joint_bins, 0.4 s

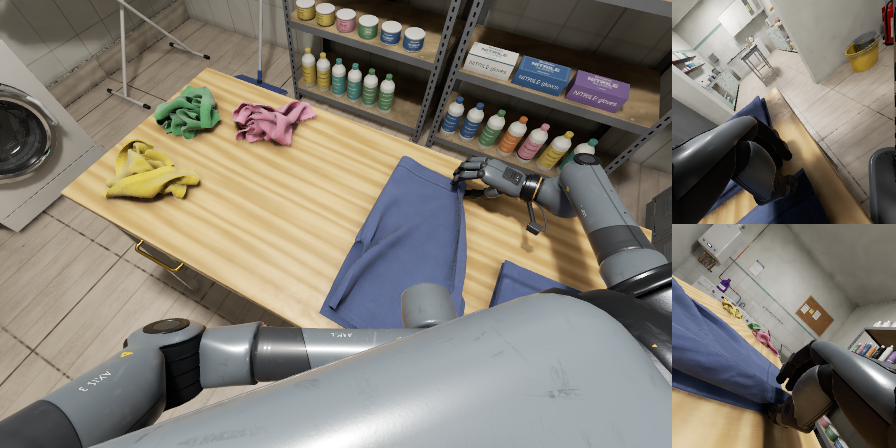R joints -5 44 13 64 126 -66 -102, 478 -474 834, 50 36 -79, 59 52 62, 29, tips 17 21 124, 25 67 125, 6 67 125, -14 68 121. L joints 34 -3 -95 98 51 -60 -30, 95 -247 832, -2 -1 -100, 71 70 -2, 21, tips 17 -28 123, 25 -66 125, 6 -66 125, -14 -66 121. Torso joints 746. Base. Head -18 60. Camera 113 -21 1484, 47 -15 -87, -31 -95 0

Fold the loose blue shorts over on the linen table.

125 131 128 128 133 127 127 64 128 132 128 128 128 128 128 128 128 128 128 128 128 126 127 127 127 128 129 57 128 128 128 128 128 128 128 128 128 128 128 128 128 128 128 128 128 128
